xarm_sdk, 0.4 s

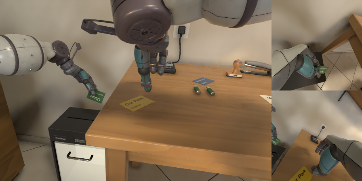R 652 -168 805, 35 -8 -93, 90 -23 36, 56, tips 21 20 153, 30 96 155, 6 96 154. L 920 115 605, -41 -66 -63, -84 0 55, 0, tips 21 -48 153, 30 -64 154, 6 -66 154. Camera 199 -176 953, 91 10 -40, 14 -99 5
right.set_servo_cartesian([652.1, -167.9, 805.0, 158.8, -0.2, 75.9])
right.set_gripper_position(400)
right.move_thumb(20.8, 19.6, 153.4)
right.move_index(29.7, 96.2, 154.8)
right.move_middle(5.9, 95.8, 154.3)
left.set_servo_cartesian([920.2, 115.2, 605.3, 139.1, -33.4, -64.3])
left.set_gripper_position(0)
left.move_thumb(21.2, -47.9, 153.0)
left.move_index(30.1, -63.8, 153.9)
left.move_middle(5.5, -66.2, 153.9)

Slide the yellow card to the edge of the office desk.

right.set_servo_cartesian([652.1, -167.8, 805.3, 158.8, -0.2, 75.9])
right.move_thumb(20.3, 19.2, 153.4)
right.move_middle(5.9, 96.1, 154.6)
left.set_servo_cartesian([937.3, 122.3, 537.0, 161.0, -38.9, -77.2])
left.move_thumb(22.2, -58.5, 149.7)
left.move_index(29.6, -57.2, 151.2)
left.move_middle(5.8, -62.8, 152.4)
